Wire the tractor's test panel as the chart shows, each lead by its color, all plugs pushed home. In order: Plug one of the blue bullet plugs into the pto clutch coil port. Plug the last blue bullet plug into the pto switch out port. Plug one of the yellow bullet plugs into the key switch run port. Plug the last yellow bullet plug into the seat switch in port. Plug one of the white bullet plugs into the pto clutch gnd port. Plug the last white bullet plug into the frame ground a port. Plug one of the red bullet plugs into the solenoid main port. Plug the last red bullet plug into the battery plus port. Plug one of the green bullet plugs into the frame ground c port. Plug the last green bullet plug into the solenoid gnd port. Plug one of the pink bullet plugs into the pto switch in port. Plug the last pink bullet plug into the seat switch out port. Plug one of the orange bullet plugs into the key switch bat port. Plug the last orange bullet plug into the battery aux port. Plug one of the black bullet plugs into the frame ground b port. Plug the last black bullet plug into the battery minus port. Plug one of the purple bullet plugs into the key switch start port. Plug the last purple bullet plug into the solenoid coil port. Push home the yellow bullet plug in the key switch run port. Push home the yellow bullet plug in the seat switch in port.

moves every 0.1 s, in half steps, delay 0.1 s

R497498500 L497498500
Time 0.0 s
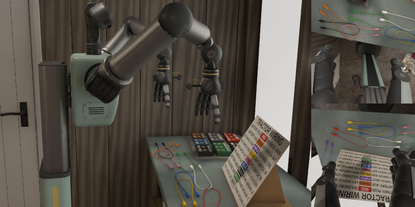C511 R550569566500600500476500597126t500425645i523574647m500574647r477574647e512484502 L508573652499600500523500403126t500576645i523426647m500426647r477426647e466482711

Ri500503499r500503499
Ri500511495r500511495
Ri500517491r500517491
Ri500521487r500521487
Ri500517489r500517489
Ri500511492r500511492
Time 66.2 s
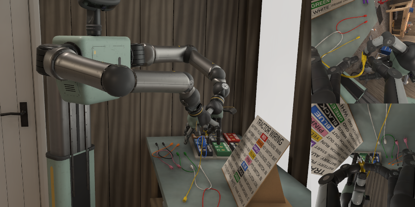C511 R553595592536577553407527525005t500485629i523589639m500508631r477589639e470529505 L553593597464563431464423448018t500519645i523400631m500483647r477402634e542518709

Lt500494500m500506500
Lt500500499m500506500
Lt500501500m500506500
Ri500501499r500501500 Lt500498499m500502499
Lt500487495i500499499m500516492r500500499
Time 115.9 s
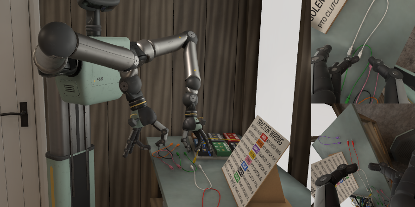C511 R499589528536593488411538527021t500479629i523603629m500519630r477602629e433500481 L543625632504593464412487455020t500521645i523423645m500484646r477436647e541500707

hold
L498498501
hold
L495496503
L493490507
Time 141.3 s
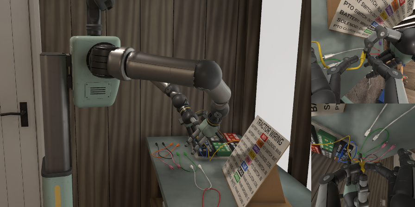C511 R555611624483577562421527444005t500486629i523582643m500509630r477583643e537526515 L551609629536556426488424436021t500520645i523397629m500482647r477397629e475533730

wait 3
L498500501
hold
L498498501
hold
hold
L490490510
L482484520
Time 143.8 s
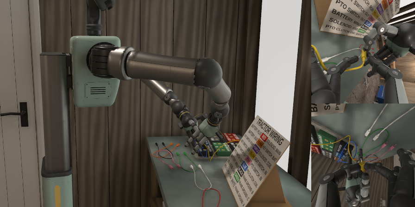C511 R555611624483577562421527444005t500486629i523581643m500509630r477582644e538525516 L551611629535542416476417449021t500520645i523397629m500482647r477397629e473539729

hold
hold
Rt500504497m500496498r500500499
Lt500498500m500502500
Lt500495500m500505500
Rm500495498r500499500 L498500501
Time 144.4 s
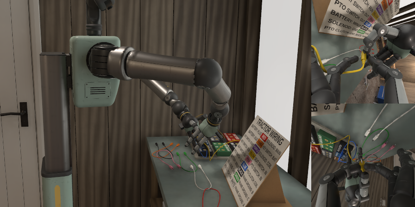C511 R555611624483577562421527444005t500486629i523581643m500509631r477581643e538525516 L551611629535542416476417449019t500520645i523397629m500483647r477397629e473539729

Ri500499501r500499501 Lt500495500m500505500
Ri500498501r500498501 Lt500495500m500505500
Rt500504498m500494497 Lt500501500m500505500
L497498500t500499500m500501500
Lt500488495i500503502m500517492r500503502
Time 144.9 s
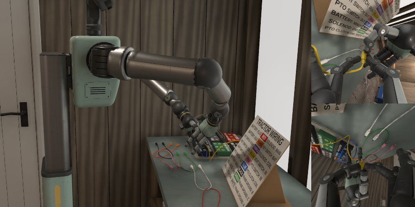C511 R555611624483577562421527444005t500486629i523580644m500509631r477580644e538525516 L551611629535542416476417449010t500516645i523397629m500488647r477397629e473539729

Ri500502499m500495497r500502500 Lt500477489i500506505m500531481r500506505
Rm500495498r500503499 Lt500471484i500506505m500540472r500506505
Ri500503498r500503499 Li500506505r500506505
Rt500503498i500503498m500496498r500502499 Li500506505r500506505
Ri500504498r500503498 Li500507505r500507505
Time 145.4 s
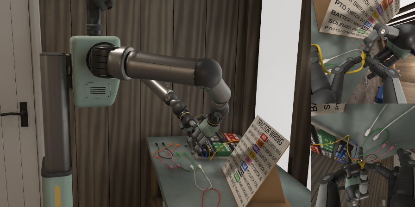C511 R555611624483577562421527444005t500486629i523581643m500509631r477582643e538525516 L551611629535542416476417449005t500513644i523404635m500490646r477405635e473539729

Ri500504498m500497499r500504498 Li500507504r500507504
Ri500504498r500504497 Li500507504r500507504
Ri500504498r500504498 Li500507504r500507504
Ri500504498r500503498 Li500507504r500507504
Rr500503498 Li500507504r500507504
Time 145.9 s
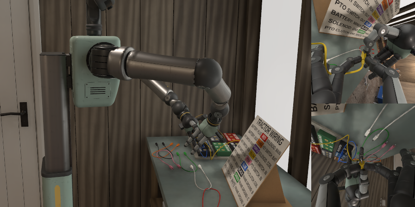C511 R555611624483577562421527444005t500486629i523587640m500509631r477588640e538525516 L551611629535542416476417449005t500512644i523414641m500490646r477415641e473539729

Ri500502499m500498499r500502498 Li500507503r500507503
Ri500502499r500502498
Ri500502499r500502499
hold
hold
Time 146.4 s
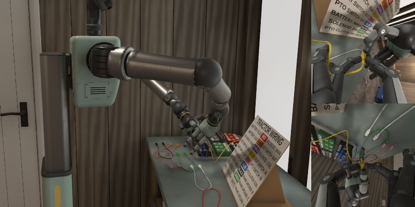C511 R555611624483577562421527444005t500486629i523591638m500509631r477591638e538525516 L551611629535542416476417449005t500512644i523422645m500490646r477423645e473539729

Rt500501499m500499499
Rt500501500m500499500
Rt500499500m500501500r500499500
hold
Rt500498500m500502500
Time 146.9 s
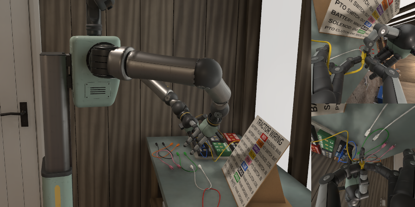C511 R555611624483577562421527444006t500485629i523591638m500509631r477590638e538525516 L551611629535542416476417449005t500512644i523422645m500490646r477423645e473539729

Rt500498500m500502500
Rt500495500i500504497m500506500r500505497
Rt500493500i500508494m500509500r500507495
Rt500495500i500509493r500508495
Rt500498500i500507494r500507495
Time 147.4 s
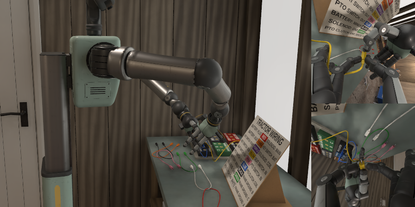C511 R555611624483577562421527444020t500479629i523598633m500517631r477597634e538525516 L551611629535542416476417449005t500512644i523422645m500490646r477423645e473539729

Ri500504496r500505496
Ri500503498r500503497
R505494489
R516484467
R529470441r500501499
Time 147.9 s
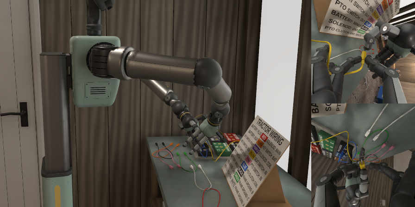C511 R557609619483577562421527444022t500479629i523603629m500519631r477602629e537524513 L551611629535542416476417449005t500512644i523422645m500490646r477423645e473539729

R538458415
R541452398 L503496508500498503500
R538450390 L512490528498494511500
R534450391 L524482552499486523500
R532448392 L534478574498478533500
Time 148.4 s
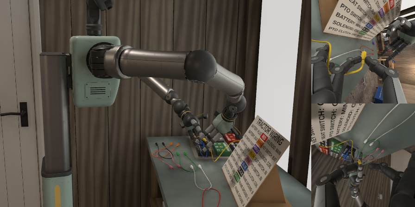C511 R567597594483576562421528445022t500479629i523602629m500519631r477602629e528516497 L554610635536544418487415448005t500512644i523422645m500490646r477423645e472537731

R527454406 L539476580496474539500
R518466431 L539476580495470542500
R510478459 L537476577495466545500
R503490483 L533478572495464545500
L534478569495462545500
